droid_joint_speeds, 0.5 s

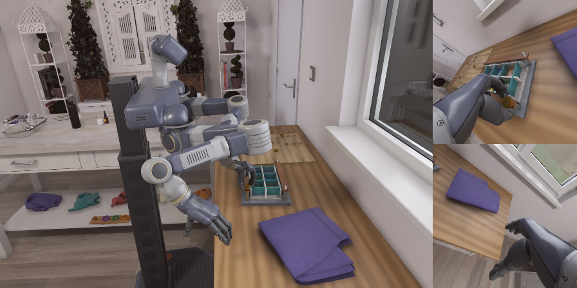R joints 44 100 89 111 -75 -115 -135, 140 -526 202, 0 0 -100, 96 -27 0, 96, tips 15 -12 123, 21 106 124, 4 106 125, -13 107 122, -28 104 102. L joints -30 89 -106 81 69 -107 144, 342 -131 94, 4 3 -100, -84 -54 -5, 33, tips 15 -23 124, 23 -71 126, 6 -71 125, -10 -40 66, -22 -39 59. Torso joints 536. Base. Camera 113 -1178 755, 10 91 -40, 99 -13 -5

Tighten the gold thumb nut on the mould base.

[0.00, 0.02, -0.02, 0.00, -0.02, -0.01, 0.01, 0.00, 0.000, 0.000, 0.000, 0.000, 0.000, 0.000, 0.000, 0.000, 0.000, 0.000, 0.000, 0.000, 0.000, 0.000, 0.000, 0.10, 0.18, -0.15, 0.29, -0.05, 0.30, -0.24, 0.77, 0.000, -0.009, -0.001, 0.000, 0.016, -0.002, 0.000, 0.014, 0.000, 0.000, 0.000, 0.000, 0.000, 0.000, 0.000, -0.009, 0.000, 0.000, 0.000]
